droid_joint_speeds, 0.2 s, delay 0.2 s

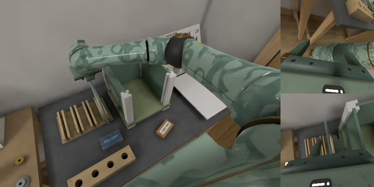R joints 77 17 -89 81 67 -83 -85, 604 -60 1087, 59 1 -81, 1 -100 0, 40. L joints -45 36 -2 77 -57 49 -119, 110 351 786, 54 -58 -62, -41 -82 40, 110. Torso joints 483. Base. Head -30 51. Camera 93 -38 1515, 55 -31 -78, -50 -87 0

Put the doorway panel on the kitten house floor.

[-0.21, -0.08, -0.08, -0.23, -0.29, 0.29, -0.06, 0.64, 0.00, 0.00, 0.00, 0.00, 0.00, 0.00, 0.00, 0.00, 0.000, 0.000, 0.000, 0.00, 0.00, 0.00]
